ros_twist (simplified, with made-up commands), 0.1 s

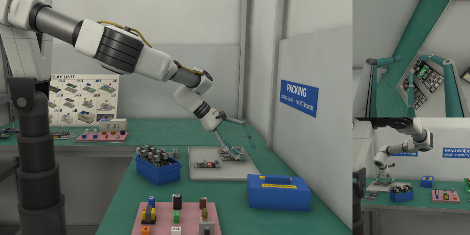R 754 -14 828, 71 -1 -70, -70 0 -71, 54, tips 0 -33 199, 29 16 200, -30 17 200. Camera 522 -1037 1162, -1 98 -20, 100 1 0

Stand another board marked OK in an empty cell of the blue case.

twist: {linear: {x: -0.010, y: 0.001, z: 0.040}, angular: {x: 0.00, y: 0.00, z: 0.00}}
gripper: {position: 0.051}
thumb: {thumb_x: 0.000, thumb_y: 0.000, thumb_z: 0.000}
index: {index_x: 0.000, index_y: 0.000, index_z: 0.000}
middle: {middle_x: 0.000, middle_y: 0.000, middle_z: 0.000}
